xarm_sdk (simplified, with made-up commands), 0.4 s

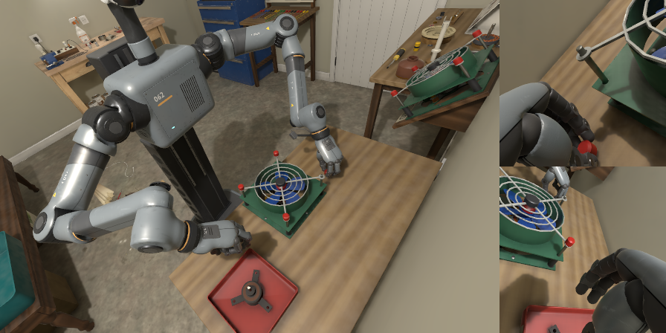R 491 -268 176, 1 0 -100, 61 79 0, 50, tips 17 14 123, 27 80 124, 6 80 125, -13 40 66. L 564 183 37, 0 0 -100, -89 46 0, 12, tips 16 -31 124, 25 -59 125, 6 -59 125, -13 -40 59. Base. Camera 773 -376 731, -51 47 -72, 80 57 -20
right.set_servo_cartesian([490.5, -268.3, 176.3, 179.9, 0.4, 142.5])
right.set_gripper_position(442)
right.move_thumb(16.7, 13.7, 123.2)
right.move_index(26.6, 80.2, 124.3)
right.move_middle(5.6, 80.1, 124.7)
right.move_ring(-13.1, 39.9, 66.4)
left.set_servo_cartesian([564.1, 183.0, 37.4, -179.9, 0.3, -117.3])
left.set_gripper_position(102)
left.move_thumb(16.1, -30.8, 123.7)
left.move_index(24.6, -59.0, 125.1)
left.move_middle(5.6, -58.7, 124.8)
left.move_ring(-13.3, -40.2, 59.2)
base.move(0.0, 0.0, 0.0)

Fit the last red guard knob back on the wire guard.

right.set_servo_cartesian([490.7, -268.1, 176.2, 179.9, 0.4, 142.4])
right.set_gripper_position(444)
right.move_thumb(16.8, 13.7, 123.2)
right.move_index(26.2, 80.4, 124.3)
right.move_middle(5.6, 80.6, 124.7)
right.move_ring(-13.2, 39.9, 66.5)
left.set_servo_cartesian([564.2, 181.2, 43.7, -180.0, 0.3, -117.7])
left.set_gripper_position(0)
left.move_thumb(18.7, -51.8, 116.7)
left.move_index(23.6, -47.0, 120.1)
left.move_middle(5.6, -48.7, 119.7)
left.move_ring(-13.3, -42.4, 56.9)
